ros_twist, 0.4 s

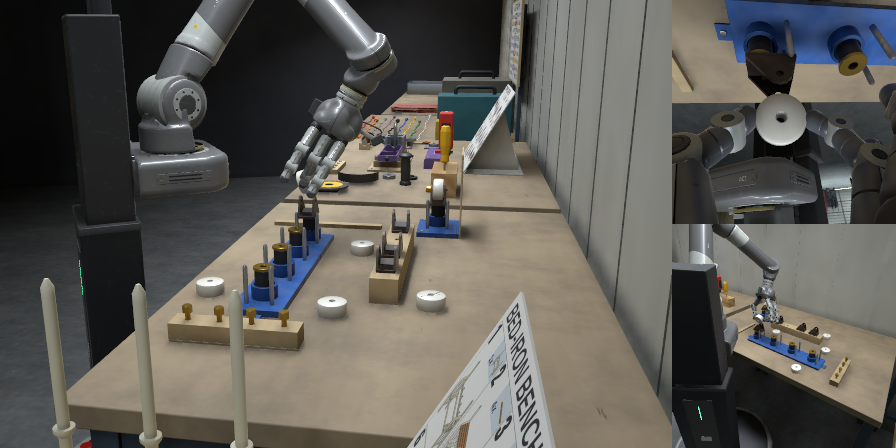R 303 -198 154, -44 17 -88, -52 -85 9, 42, tips 0 -37 175, 30 95 176, 0 29 177, -30 94 176. Base. Camera -207 -1558 443, 37 89 -26, 92 -39 -1

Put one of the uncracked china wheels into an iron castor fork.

twist: {linear: {x: -0.001, y: 0.003, z: -0.032}, angular: {x: 0.09, y: 0.12, z: 0.00}}
gripper: {position: 0.028}
thumb: {thumb_x: 0.000, thumb_y: 0.000, thumb_z: 0.000}
index: {index_x: 0.000, index_y: 0.000, index_z: 0.000}
middle: {middle_x: 0.000, middle_y: 0.000, middle_z: 0.000}
ring: {ring_x: 0.000, ring_y: 0.000, ring_z: 0.000}
cmd_vel: {linear: {x: 0.000, y: 0.000}, angular: {z: 0.000}}
